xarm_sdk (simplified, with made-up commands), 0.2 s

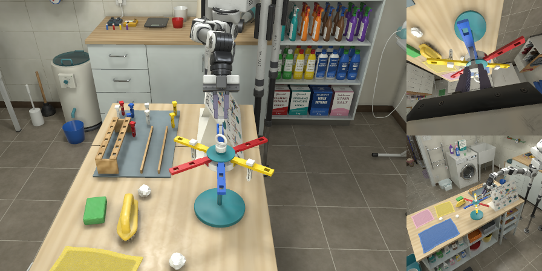R 983 311 1162, 52 25 -82, -43 90 0, 19. Base. Camera 1858 696 1741, -73 -38 -57, -45 89 -1
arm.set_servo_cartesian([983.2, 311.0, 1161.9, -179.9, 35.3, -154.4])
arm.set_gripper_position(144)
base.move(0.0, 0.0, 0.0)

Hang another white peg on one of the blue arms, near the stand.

arm.set_servo_cartesian([983.2, 311.0, 1140.9, -180.1, 35.3, -154.5])
arm.set_gripper_position(0)
base.move(0.0, 0.1, 0.0)
